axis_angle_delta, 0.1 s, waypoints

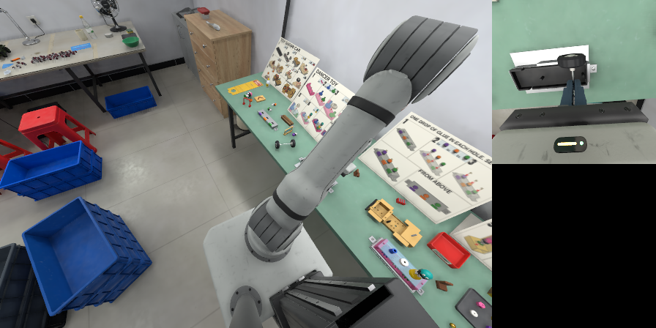R 177 -405 90, 0 0 -100, -100 -7 0, 3. Base. Camera -12 120 757, 51 -24 -83, -42 -91 0

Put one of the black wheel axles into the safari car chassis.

position: -0.1 -0.6 -3.0; rotation: 0.99 0.07 0.10 6.7; gripper: 0.0
base: 0.0 0.0 0.0
